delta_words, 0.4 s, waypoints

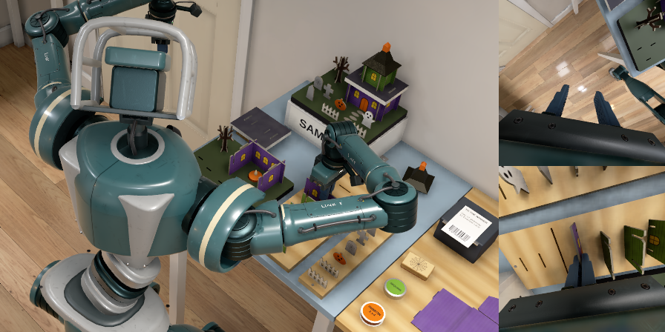R 308 1277 1182, 0 100 0, -69 0 -72, 3. L -128 1122 1506, 0 100 -1, -1 -1 -100, 48. Base. Camera 1320, 6 71 70, 100 -9 0

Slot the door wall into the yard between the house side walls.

R up 13 tipaway 0 close 3 L right 0 B500500500
